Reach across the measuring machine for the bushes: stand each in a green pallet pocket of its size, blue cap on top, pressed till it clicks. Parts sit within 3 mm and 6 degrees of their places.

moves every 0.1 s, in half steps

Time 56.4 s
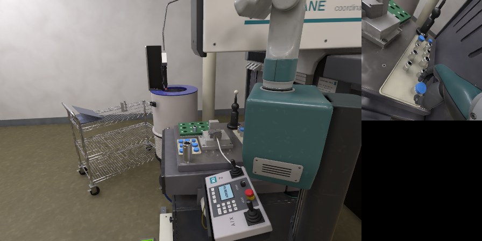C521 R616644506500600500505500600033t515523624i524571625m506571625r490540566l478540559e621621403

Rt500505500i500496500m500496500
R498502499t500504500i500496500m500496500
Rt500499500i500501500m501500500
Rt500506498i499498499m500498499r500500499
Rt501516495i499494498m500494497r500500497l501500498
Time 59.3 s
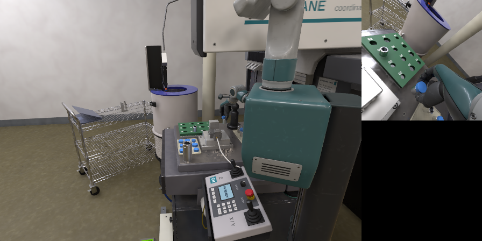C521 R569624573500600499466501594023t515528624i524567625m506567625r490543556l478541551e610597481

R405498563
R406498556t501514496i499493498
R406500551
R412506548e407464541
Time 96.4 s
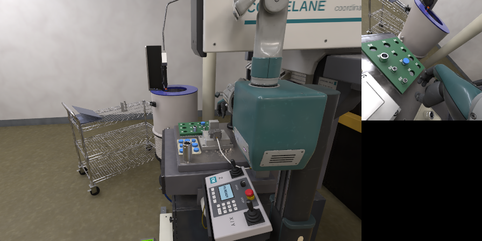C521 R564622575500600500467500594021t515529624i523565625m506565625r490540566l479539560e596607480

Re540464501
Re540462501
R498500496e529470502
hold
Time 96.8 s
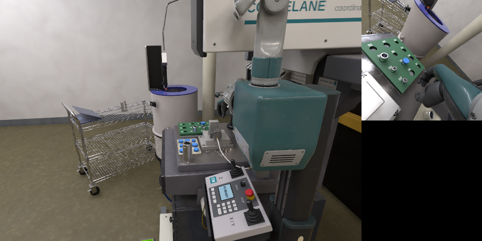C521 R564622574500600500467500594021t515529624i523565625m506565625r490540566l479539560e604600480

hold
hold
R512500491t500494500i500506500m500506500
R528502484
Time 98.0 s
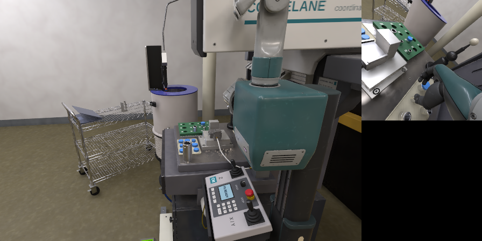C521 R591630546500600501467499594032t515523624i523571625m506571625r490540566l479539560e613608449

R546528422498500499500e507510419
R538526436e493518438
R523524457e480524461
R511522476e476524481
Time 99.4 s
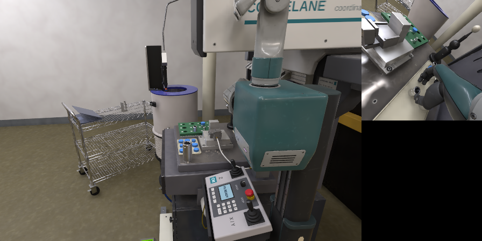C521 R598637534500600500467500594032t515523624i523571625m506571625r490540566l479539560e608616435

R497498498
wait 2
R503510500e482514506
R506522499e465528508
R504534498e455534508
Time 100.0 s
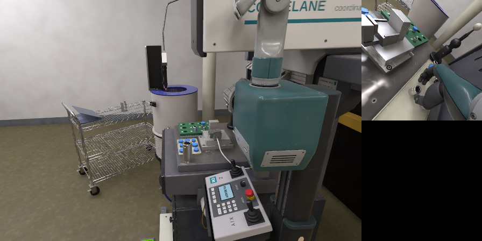C521 R599640534500600500467500594032t515523624i523571625m506571625r490540566l479539560e605618435

R501536498e457532507
R501528498e462526506
R498518499e471518508
R498508499e478514508
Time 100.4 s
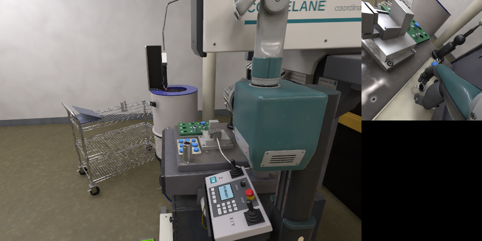C521 R599645534500600500467500594032t515523624i523571625m506571625r490540566l479539560e598624436

R497504498e483510509
Re489506507
hold
hold
R500502497t500504500i500496500m500496500
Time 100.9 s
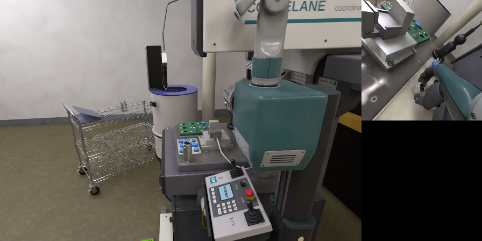C521 R599646534500600500467500594032t515523624i523571625m506571625r490540566l479539560e595625437

R500504497i500492500
R500504497i500497500m500496500
Rt500503500i500497500m500495500
Ri500502500
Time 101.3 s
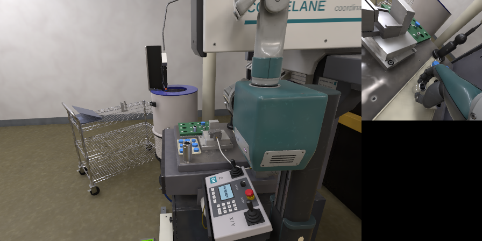C521 R600647534500600500467500594024t515527624i523566625m506566625r490540566l479539560e595625437

hold
Rt500502500m501500500
R500496497t500503501
R498484499t500499500i500501500
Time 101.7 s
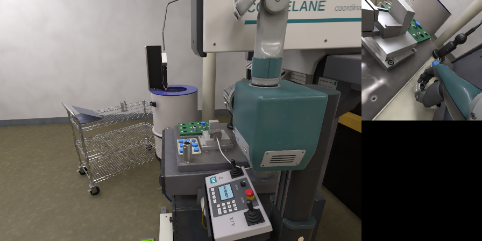C521 R600646534500600500467500594022t516529624i523567625m507565625r490540566l479539560e595625437

R497468498t500504499i500498500m500496499r500500499l500500499
R497442498t500506498i500497499m499495498r500500497l501500497
R496424499t500507498i500496499m499494498
R487422513r500500497l501501497
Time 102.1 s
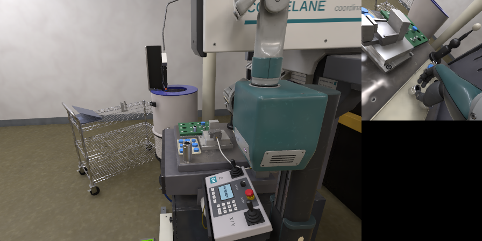C521 R599636534500600500467500594014t516534623i523565624m506560624r490540563l479539557e599623439

R475438531t500504499i500497500r500500497l501501497e511484557
R458458556t499495502i500502501m500503502r500500503l500500503e498488574
R444474575t499495502i500499501e487488584
R436486585t500501500i499500500m500500501r500500503l500500503
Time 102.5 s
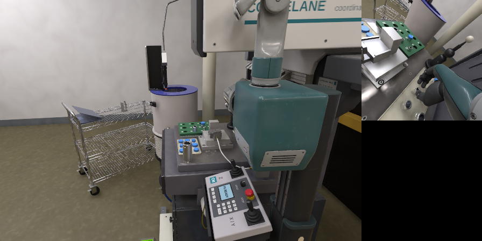C521 R592627544500600500467500594015t515532624i524564625m506561625r490540565l479539558e599620452

R435492589t500499500i500499500m500501500r500500501l500500501
R440496583i500499500r500500501
R461498550t500497501
R484498518
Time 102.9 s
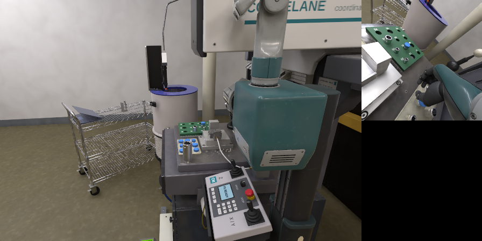C521 R582626560500600499467501594015t515532624i523563625m506562625r490540566l479539559e595616467

hold
hold
hold
hold
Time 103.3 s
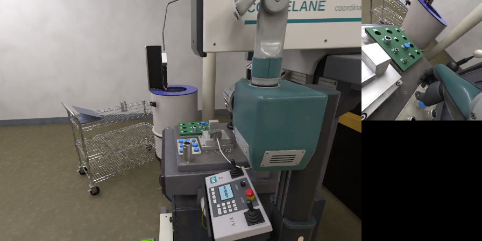C521 R581626560500600500467500594016t515531624i523562625m506562625r490540566l479539559e595616467

R505502487t500495500i500505500m500505500
R517506472500498500500t500492500i500508500m500508500
R532512449500494500500t500493500
R543516432500490500500
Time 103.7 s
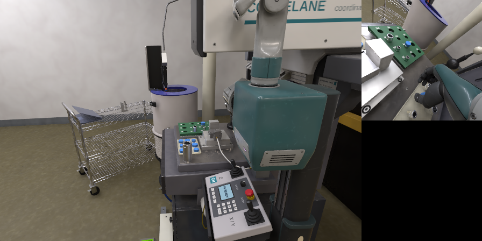C521 R585627556500600500465500594029t515524624i523569625m506569625r490540566l479539559e597618462

R553522420500486500500
R555524416500486500500
R550526423500488500500
R539524437500492500500
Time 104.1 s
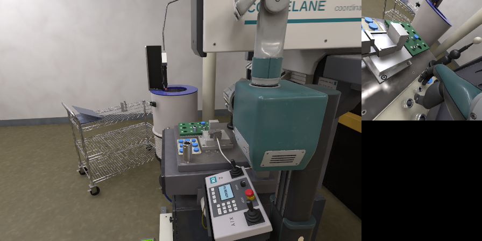C521 R596632540500600500457500590032t515523624i523570625m506570625r490540566l479539559e601620446

R525522459e500506464
R514522475e494506482
R506516489
hold
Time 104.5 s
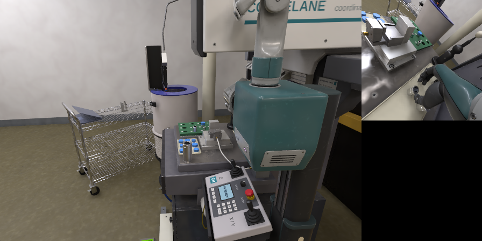C521 R600637534500600500456500590032t515523624i523570625m506570625r490540566l479539559e601621440

R498500499500498500500
hold
hold
hold
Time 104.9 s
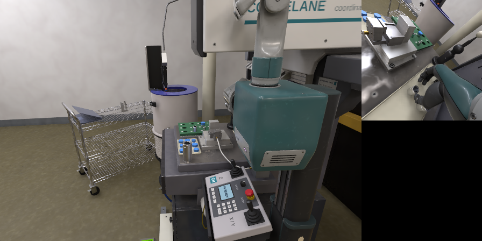C521 R600637534500600500455500589032t515523624i523570625m506570625r490540566l479539559e601621440

Re512492497
Re534476489
Re553460481
R498500496e557452479
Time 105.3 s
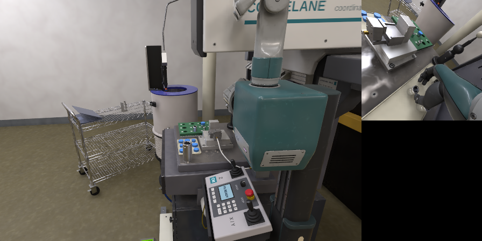C521 R600637534500600500455500589032t515523624i523570625m506570625r490540566l479539559e607617438

Re555450482
Re544456489
hold
hold
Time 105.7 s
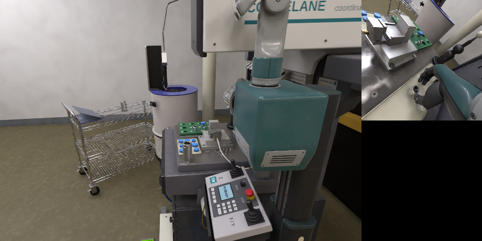C521 R600637534500600500455500589032t515523624i523570625m506570625r490540566l479539559e616609434

hold
R498512496e486514505
R500524497e471530505
R498534499e458540508
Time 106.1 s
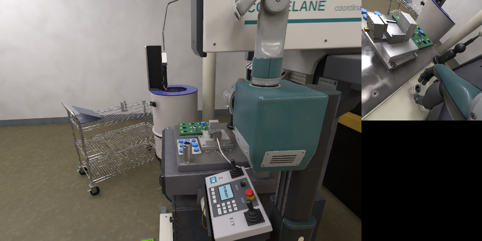C521 R600640534500600500455500589032t515523624i523570625m506570625r490540566l479539559e613611434

R497534500e457540509
R497530498e464532507
R498518499e474522507
R500508497e481514508
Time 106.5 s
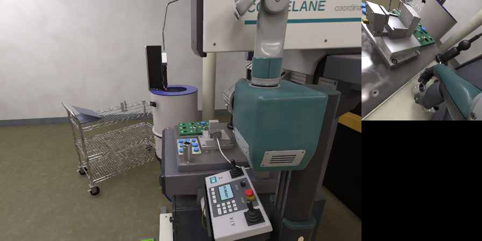C521 R600646534500600500455500589032t515523624i523570625m506570625r490540566l479539559e605618435

Re483512509
R498500499
hold
hold
hold
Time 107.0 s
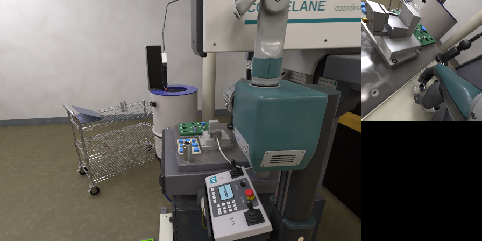C521 R600646534500600500455500589032t515523624i523570625m506570625r490540566l479539559e603620436

hold
R498500496t500503500i500499500m500498500e493506505
R498502496t500505500i500496500m500495500e487510507
Re489508507
Rt500504500i500496500m500495500
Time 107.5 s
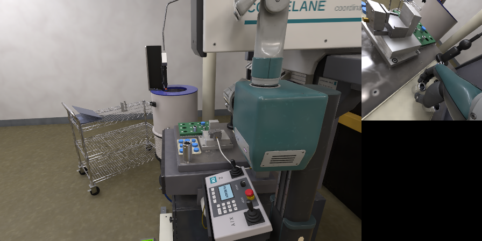C521 R600646534500600500455500589024t515527624i523567625m506566625r490540566l479539559e601621436

Rt500504500i500496500m500496500
Ri500496500
Rt500502499i501500500m500499499
R498498499t501509497i500497499m500496498r500500498l500500498
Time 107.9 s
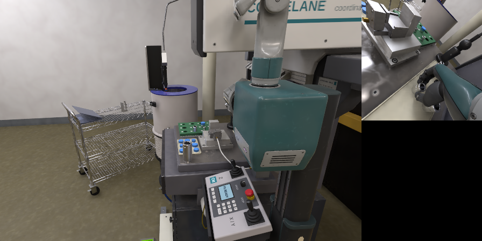C521 R600646534500600500455500589020t515529624i524565625m506564625r490540566l479539559e601621436

R498484499t501516495i499494498m500493497r500500497e493504512
R498466499t501517495i498493498m500492497l501500497e496500518
R496438499i498492497m500491496r500500497e510490523
R495418503m500490496r500500497l501501498e524478531
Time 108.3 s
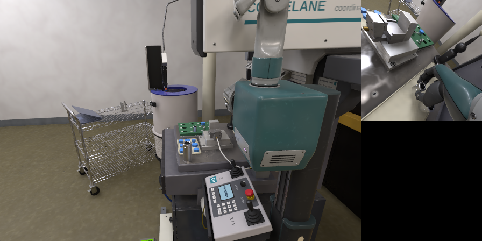C521 R599638534500600500455500589017t515532624i523564625m506564625r490540562l479539556e601621438

R484418518500498500500r500500497l501500498
R469436539500494500500i499492498r500500497l500500498
R451462566498486499500
R436478585498478499500t501516495r500501497l500500498
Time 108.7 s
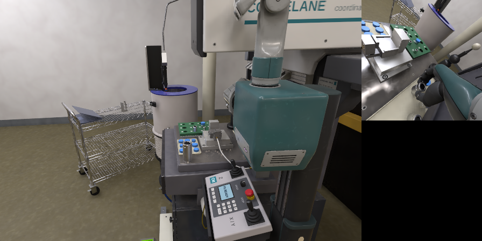C521 R594627542500600500451500587017t515531624i523564625m506563625r490540560l479539554e605616450

R430490593500474500500
R427494590502472501500
R422498584502472501500r499501498l500501499e466474595
R412498576500472500500
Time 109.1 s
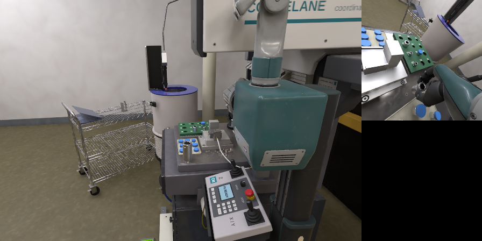C521 R578626563500600499433500574017t515531624i523564625m506563625r490541557l479540552e602610470

R402498563501474498500
R395496550503480500500m499491497r500502499l500501499
R390498533503488500500
R384498521
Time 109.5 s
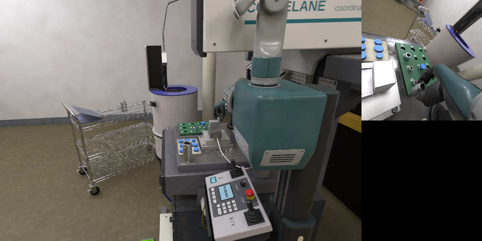C521 R557626573501600499424501565017t515531624i523564625m505563625r490543556l478541551e593606483

R382498512
R381496506502500501500
R382498502
R380498500
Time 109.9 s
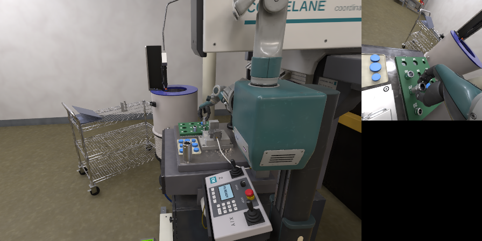C521 R533626574500600500424500565017t515531624i523564625m505563625r490543556l478541551e583607489

R380498500
R384500503
R390508500
R403518500
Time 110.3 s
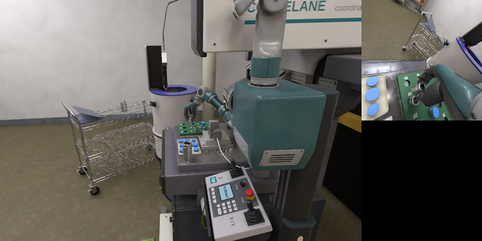C521 R510627575501600500424501565017t515531624i523564625m505563625r490543556l478541551e572605495

R434536499
R467546500
R492546497
R501534496
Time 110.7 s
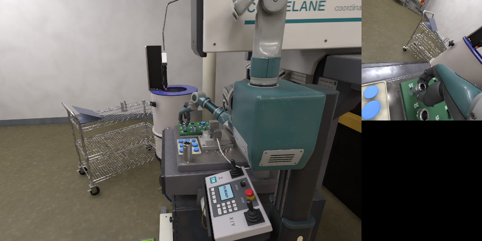C521 R503636576500600500424500565017t515531624i523564625m505563625r490543556l478541551e567607495

R502520497
hold
hold
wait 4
R504498495
